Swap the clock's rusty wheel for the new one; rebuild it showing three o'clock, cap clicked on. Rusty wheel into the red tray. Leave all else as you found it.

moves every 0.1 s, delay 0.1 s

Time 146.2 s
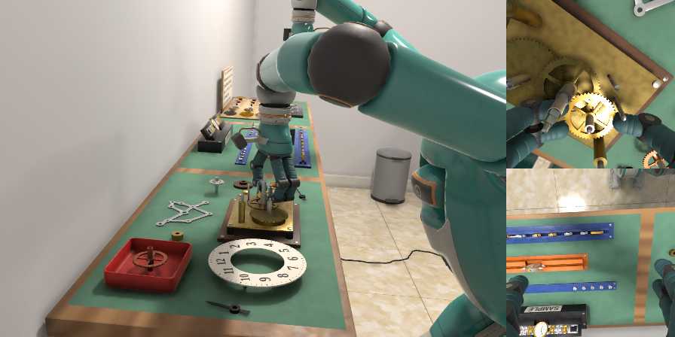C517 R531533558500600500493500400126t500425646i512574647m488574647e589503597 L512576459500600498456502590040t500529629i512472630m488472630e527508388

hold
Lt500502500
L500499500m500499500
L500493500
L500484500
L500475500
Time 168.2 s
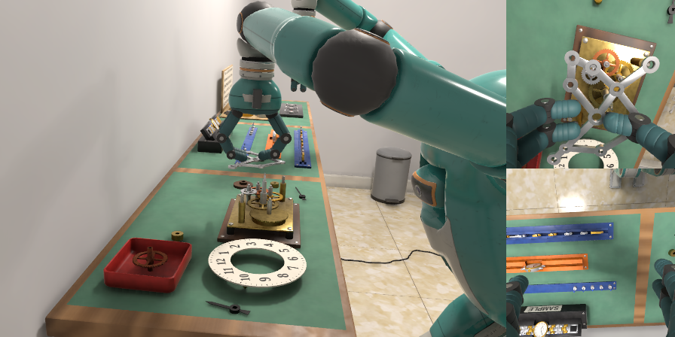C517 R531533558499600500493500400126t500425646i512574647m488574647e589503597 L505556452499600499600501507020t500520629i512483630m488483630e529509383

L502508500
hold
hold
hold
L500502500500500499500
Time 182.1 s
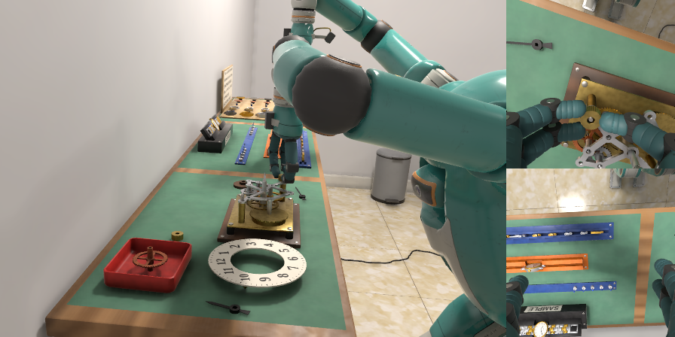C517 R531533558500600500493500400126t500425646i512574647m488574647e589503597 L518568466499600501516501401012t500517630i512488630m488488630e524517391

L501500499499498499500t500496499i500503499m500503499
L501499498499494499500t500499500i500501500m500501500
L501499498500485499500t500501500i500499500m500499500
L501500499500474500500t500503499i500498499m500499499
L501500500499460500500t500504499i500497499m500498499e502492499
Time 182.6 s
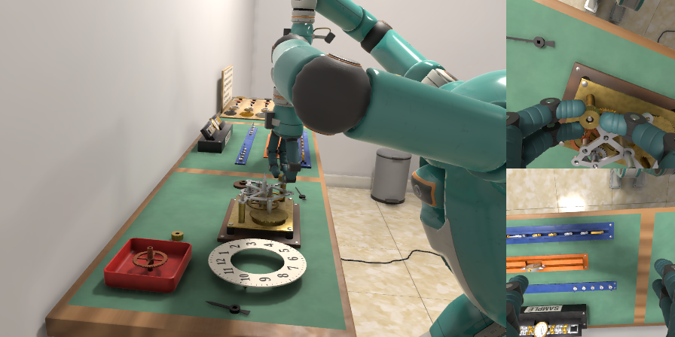C517 R531533558500600500493500400126t500425646i512574647m488574647e589503597 L519568465500600500526500404013t500517630i512487631m488486631e524517391

L500500500499450500500t500503500
L500499500500446500500t500501500i500498500
L500500501500446499500e503490499
L500500501500445499500
L500499501500445500500i500499500m500498500
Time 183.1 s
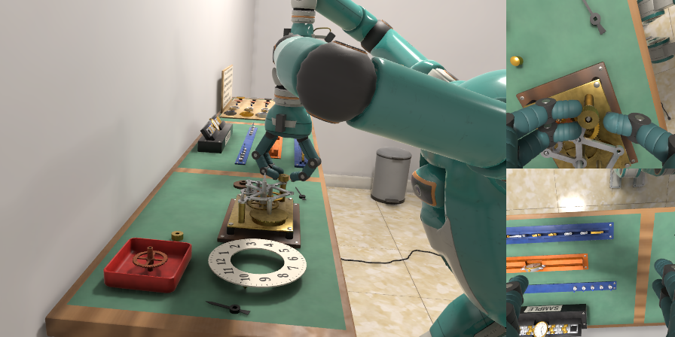C517 R531533558500600500493500400126t500425646i512574647m488574647e589503597 L519568465500600500592500461019t500520629i512484630m488484630e525512391

L501500501500446500500t500499500i500498500e503491500
L500500500500445499500
L500500501500446499500i500499501e504488502
L499500501499446500500
L499500500499445500500
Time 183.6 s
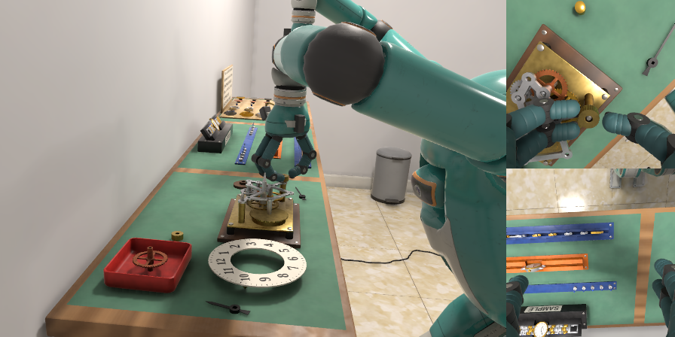C517 R531533558500600500493500400126t500425646i512574647m488574647e589503597 L519568466500600500580500560020t500519629i512482630m488483630e527507391

L500500500500445500500
L500500500500445500500e504490501
L499500500500446499500
L499500500500445499500e505488502
L499500500500445500500
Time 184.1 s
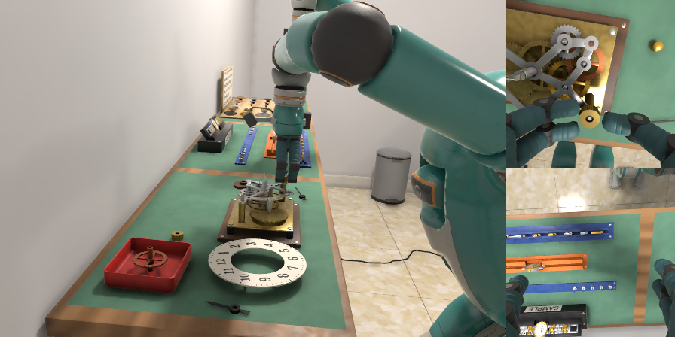C517 R531533558500600500493500400126t500425646i512574647m488574647e589503597 L519568466500600500489500599020t500519629i512482631m488483630e529502392

L500499500500446500500
L500500500500445499500
L499500499500446499500e506487504
L499500499499445499500
L500499500499445500500
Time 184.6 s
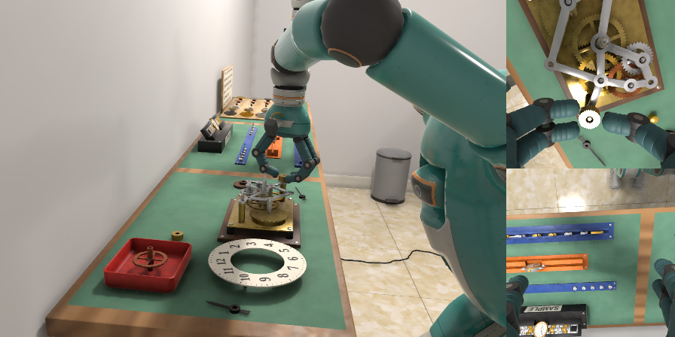C517 R531533558500600500493500400126t500425646i512574647m488574647e589503597 L518568466500600500409500541020t500519629i512482631m488483630e532495393

L500500500500446500500
L500500499500446500500e508487504
L500500499500446499500
L501500499500445499500
L501500499500445500500e509485507
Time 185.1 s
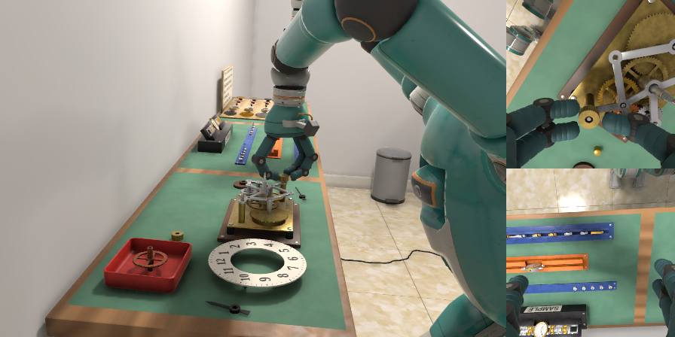C517 R531533558500600500493500400126t500425646i512574647m488574647e589503597 L518568465500600500418500442020t500519629i512482631m488483630e535489396

L501500500500446500500
L500500500500447500500
L500500500500459499500
L500500500500473499500
L500500500500487500500
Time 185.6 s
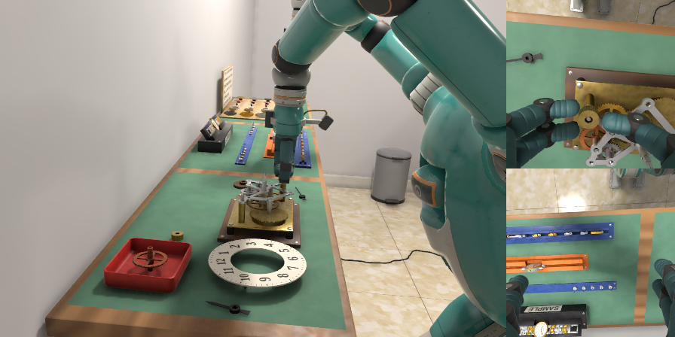C517 R531533558500600500493500400126t500425646i512574647m488574647e589503597 L519568465500600500500500400020t500519629i512482631m488483630e540482399

hold
hold
hold
L500500500500501500500t500495501i500505500m500504501
L500500500500502500500
L500500500500505500500t500495500i500505499m500505500
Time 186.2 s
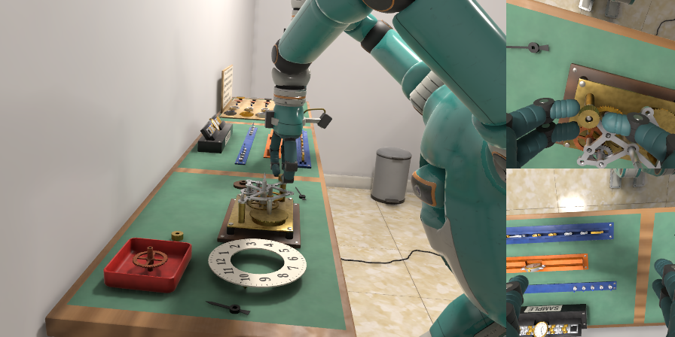C517 R531533558500600500493500400126t500425646i512574647m488574647e589503597 L519568465500600500511500401018t500518629i512483631m488483630e540481400

L500500500500510500500t500501500i500505500m500505500
L500500500500519500500t500500499i500501499m500501499e498503499
L500501500500529500500t500498497i500502498m500502498
L500501500500542500500t500495497i500503498m500503498
L500500500500552500500t500497498m500502499
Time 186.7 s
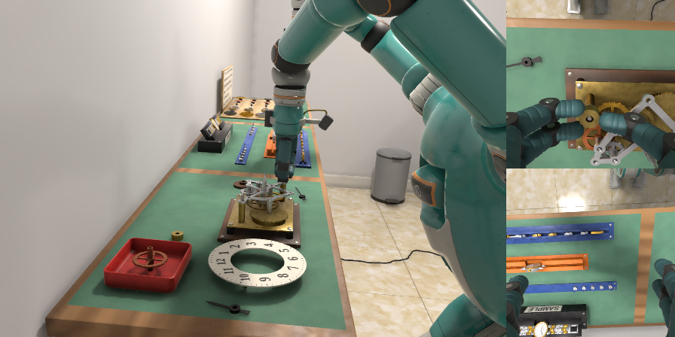C517 R531533558500600500493500400126t500425646i512574647m488574647e589503597 L519568465500600500482500402013t500516629i512487631m488487631e539483399

L499500500500557501500t500497499
L500500500500557501500m500503498e492513494
L500500500500558500500t500496498i500504498
L500500500500558500500m500504498
L500500501501558501500t500495498i500505498e494512496
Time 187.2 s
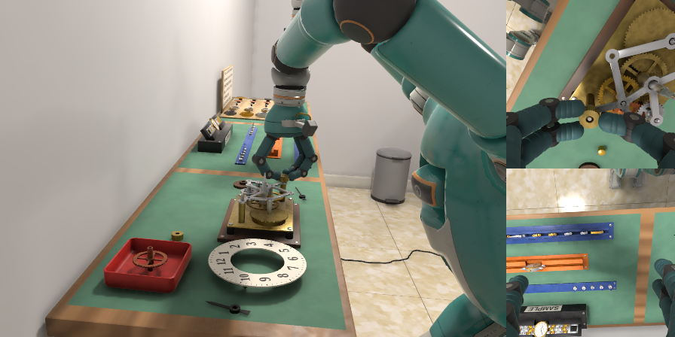C517 R531533558499600500493500400126t500425646i512574647m488574647e589503597 L518568465500600500406500467012t500516629i512487631m488487631e534491395

L500500501501558501500
L500500501500559500500
L500500501500559500500e494512497
L501500501501558501500
L501500501501558501500
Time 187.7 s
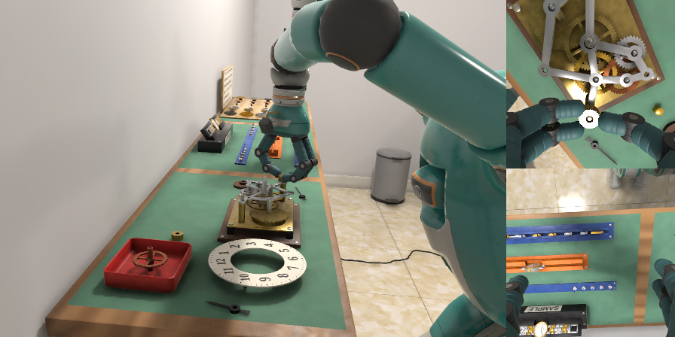C517 R531533558499600500493500400126t500425646i512574647m488574647e589503597 L518568466500600500428500570012t500515629i512487631m488487631e530498393

L501501500500558500500e496509499
L501501500500558500500
L501501500500558501500
L501500500501559501500
L501500500500559500500e496510500
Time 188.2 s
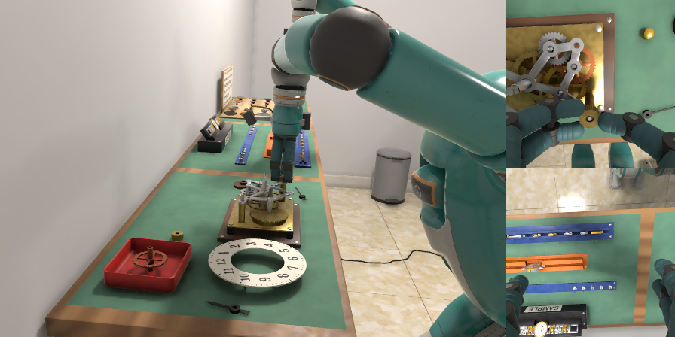C517 R531533558500600500493500400126t500425646i512574647m488574647e589503597 L519568466500600500529500596012t500515629i512486631m488487631e528504392

L501501500500558500500
L501501500501558500500
L501501499501558500500e498508497
L501501499500558501500
L501501500500558501500
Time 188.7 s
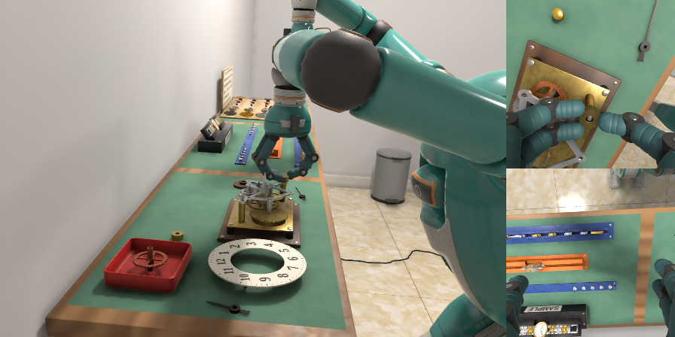C517 R531533558500600500493500400126t500425646i512574647m488574647e589503597 L519568465500600500599500516012t500515629i512486631m488487631e526510391

L501500499500558500500
L500500499500558500500e498507500
L500501499500559500500
L500501499500556500500
L500501500500543500500
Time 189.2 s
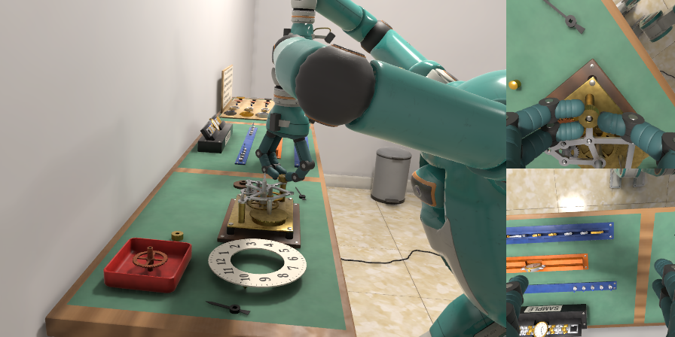C517 R531533558500600500493500400126t500425646i512574647m488574647e589503597 L519568465500600500559500419012t500515629i512486631m488486631e525515391

L501501500500529500500t500497499i500506497m500505497
L501500500500515500500
hold
hold
L501500499500498500500t500497499i500504498m500504498
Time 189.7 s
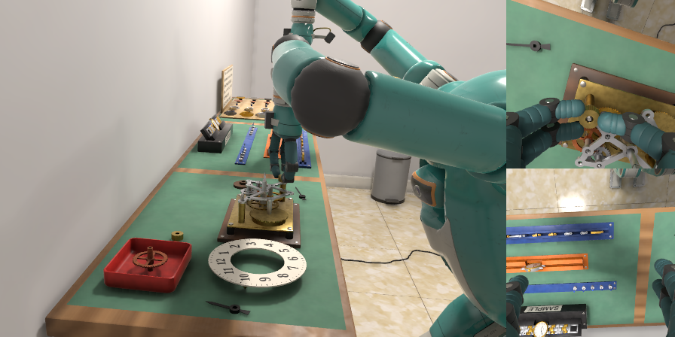C517 R531533558500600500493500400126t500425646i512574647m488574647e589503597 L519568465500600500515500401012t500515629i512487631m488486631e524518391

L501500499500494500500t500499499i500501499m500501499
L501500500500484500500t500501500i500499500m500499500e502493498
L501500500500473500500t500502500i500498500m500498500
L500501500500460500500t500504500i500496500m500497500
L500500500500450500500
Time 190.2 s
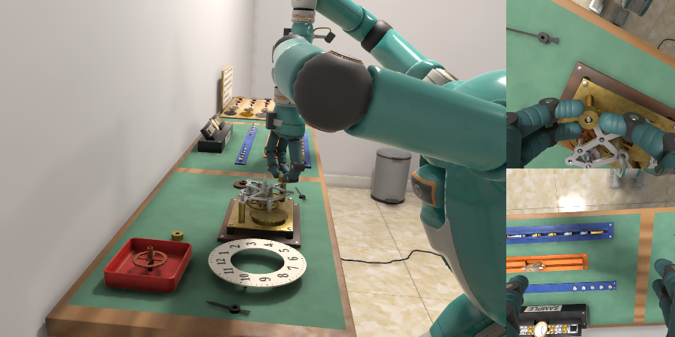C517 R531533558499600500493500400126t500425646i512574647m488574647e589503597 L519568465500600500538500407014t500516629i512486631m488485631e524515391

L500500500500446499500t500502500e503490500
L500500501500446499500i500498500m500499500
L500499501499445499500
L500499501499445500500
L500500501500445500500e503490501
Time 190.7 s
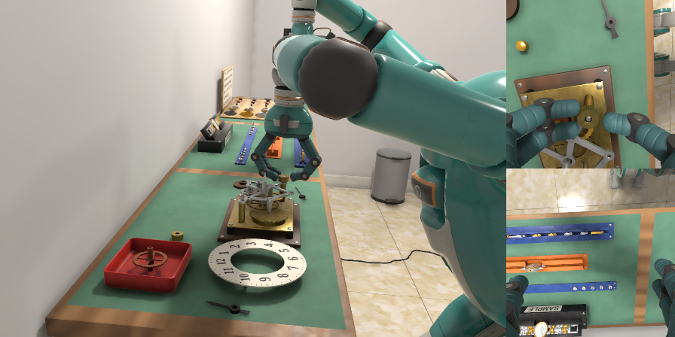C517 R531533558500600500493500400126t500425646i512574647m488574647e589503597 L519568465500600500598500481020t500519629i512482631m488482631e525511391

L500500501500446500500
L500500500500446499500
L500501500500445499500e504489501
L499500501500445500500
L500499501499445500500
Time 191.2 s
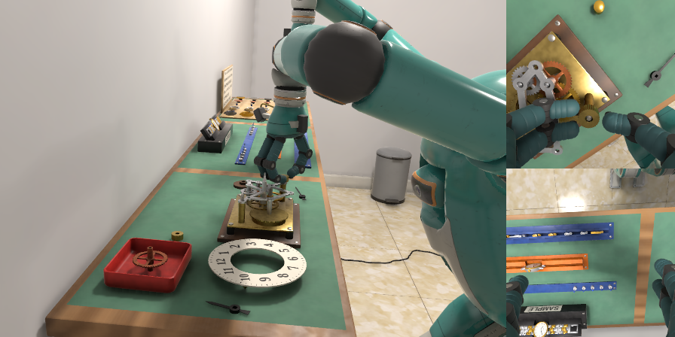C517 R531533558500600500493500400126t500425646i512574647m488574647e589503597 L519568466500600500566500575021t500519629i512482631m488482631e527506391

L499500500500446499500
L499500500500446499500e505488501
L499500500500445500500
L499500500499445500500
L500500499500445499500
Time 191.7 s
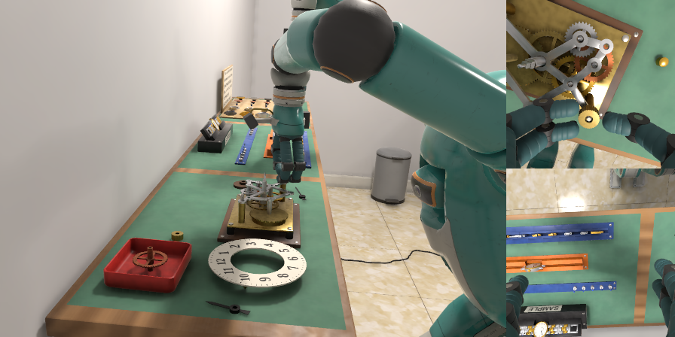C517 R531533558500600500493500400126t500425646i512574647m488574647e589503597 L518568466500600500469500595021t500519629i512482631m488482631e529500393

L500500499500445499500e506487502
L500500499500446500500
L500500500499445500500
L500500500499445499500
L499499500500445499500e507487504
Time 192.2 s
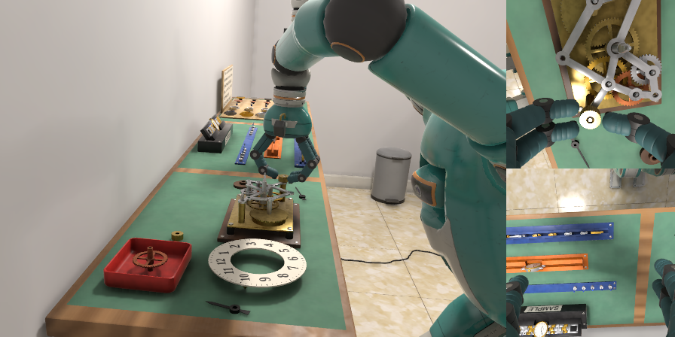C517 R531533558499600500493500400126t500425646i512574647m488574647e589503597 L519568465500600500402500521021t500519629i512482631m488482631e532494394

L500500499500446500500
L500500499500446500500
L500500499500445500500e508486505
L500500500500445499500
L501500500500446499500
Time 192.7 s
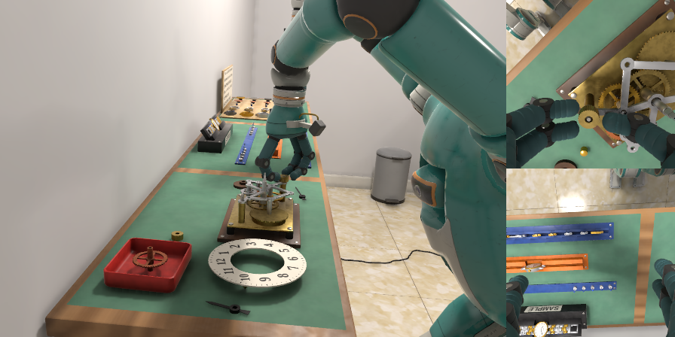C517 R531533558499600500493500400126t500425646i512574647m488574647e589503597 L518568465500600500433500426021t500519629i512482631m488482631e536487396

L501500500500448500500
L501500500500459500500e509487508
L500500500500474500500
L500500500500487500500
hold
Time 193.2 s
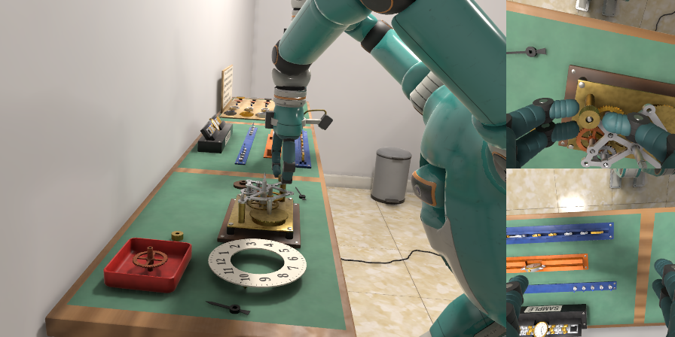C517 R531533558500600500493500400126t500425646i512574647m488574647e589503597 L519568465500600500508500400021t500519629i512482631m488482631e540481400

hold
L500499500500501500500t500495500i500505499m500505499
L500499500500503500500t500494500
L500500500500506500500i500505500m500505500
L500501500500509500500t500501500i500505500m500505500
